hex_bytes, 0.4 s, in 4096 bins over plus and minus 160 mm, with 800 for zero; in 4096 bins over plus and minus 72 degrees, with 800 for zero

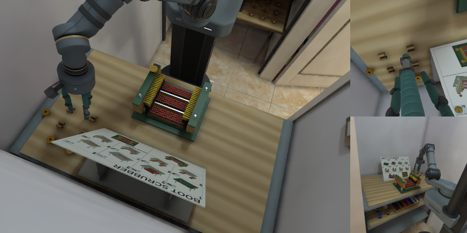R -294 728 351, -20 96 -18, 98 21 5, 58. Base. Camera 838, 5 91 41, 100 -5 0

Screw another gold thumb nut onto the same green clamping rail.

67048BABC8837B76408B0800800800
